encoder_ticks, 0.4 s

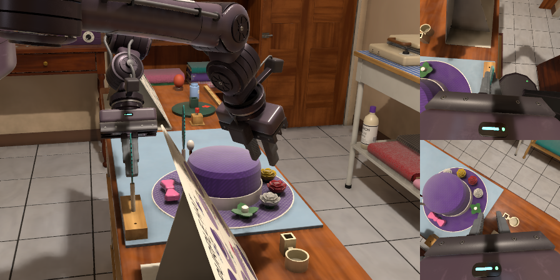R joints 93 31 -104 84 -48 3 -88, 608 -52 182, 31 39 -87, 79 -61 0, 28. L joints 86 47 -116 125 -28 -12 -103, 358 1 122, 14 -60 -79, -98 -22 0, 1. Torso joints 774. Base. Camera 517 -929 546, -1 93 -36, 100 2 2
3101,2406,867,2998,1501,2084,1046,28,3031,2584,724,3467,1729,1907,873,1,774,0,0,2048

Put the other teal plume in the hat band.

3101,2407,867,2999,1501,2084,1046,28,3067,2595,740,3496,1695,1920,912,0,774,0,0,2048
